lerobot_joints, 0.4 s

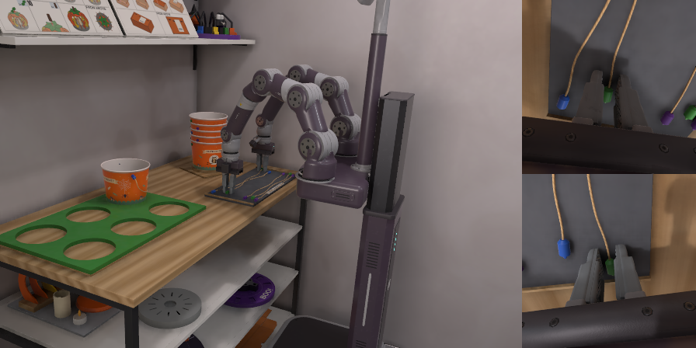R joints 14 27 39 82 0 32 74, 452 -289 20, -1 0 -100, 100 3 -1, 18. L joints -18 26 40 83 -1 32 112, 440 64 21, 0 1 -100, -100 -5 0, 18. Torso joints 697. Base. Camera -362 1661 628, 37 -88 -29, -91 -40 6
{"right_j1.pos": 14.3, "right_j2.pos": 26.6, "right_j3.pos": 39.1, "right_j4.pos": 82.2, "right_j5.pos": 0.1, "right_j6.pos": 32.4, "right_j7.pos": 73.9, "right_grip.pos": 19, "left_j1.pos": -18.4, "left_j2.pos": 25.6, "left_j3.pos": 40.1, "left_j4.pos": 82.7, "left_j5.pos": -0.9, "left_j6.pos": 31.8, "left_j7.pos": 112.2, "left_grip.pos": 19, "t1.pos": 696.9, "forward.pos": 0.0, "left.pos": 0.0, "turn_left.pos": 0.0}

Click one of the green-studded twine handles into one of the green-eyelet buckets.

{"right_j1.pos": 14.3, "right_j2.pos": 26.8, "right_j3.pos": 39.0, "right_j4.pos": 82.0, "right_j5.pos": 0.2, "right_j6.pos": 32.5, "right_j7.pos": 73.9, "right_grip.pos": 0, "left_j1.pos": -18.3, "left_j2.pos": 25.6, "left_j3.pos": 40.2, "left_j4.pos": 82.7, "left_j5.pos": -0.1, "left_j6.pos": 31.6, "left_j7.pos": 111.2, "left_grip.pos": 0, "t1.pos": 696.9, "forward.pos": 0.0, "left.pos": 0.0, "turn_left.pos": 0.0}
